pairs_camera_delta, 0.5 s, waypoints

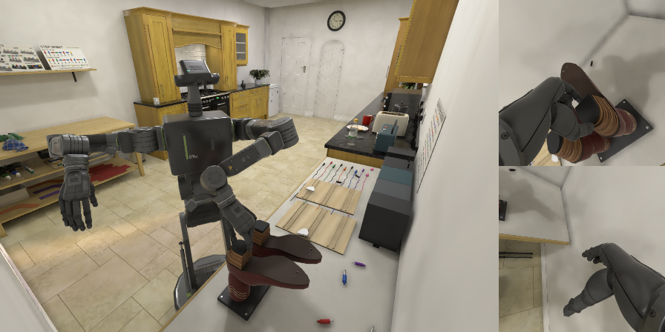R -501 152 726, 1 90 44, 35 41 -84, 96, tips 15 -12 123, 21 106 124, 4 106 125, -13 107 122, -28 104 102. L -24 240 708, 9 86 50, -74 -28 61, 28, tips 15 -17 124, 14 -74 125, 6 -45 63, -10 -43 56, -22 -42 51. Base. Camera 778, 0 -90 -44

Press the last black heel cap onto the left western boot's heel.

R: position x=+0 y=+0 z=+0 thumb thumb_x=+0 thumb_y=+0 thumb_z=+0 | L: position x=+0 y=+9 z=+6 rotation rx=+0.2 ry=+0.1 rz=+0.0 grip=-15 thumb thumb_x=+3 thumb_y=-32 thumb_z=-8 index index_x=+5 index_y=+32 index_z=-10 middle middle_x=+0 middle_y=+0 middle_z=+0 ring ring_x=+0 ring_y=-1 ring_z=+0 little little_x=+0 little_y=+0 little_z=+0 | base forward=+0 left=+0 turn_left=+0.0
